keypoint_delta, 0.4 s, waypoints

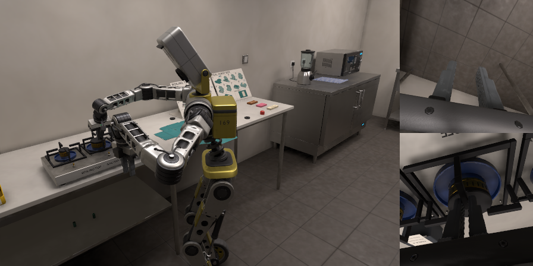R -559 564 1379, -27 91 31, -76 0 -65, 8. L -295 539 952, 0 100 0, 78 0 -62, 30. Base. Camera 702, -1 37 93, 100 3 0

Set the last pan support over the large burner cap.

R501510499493499497505499507 L500500500 B500500500
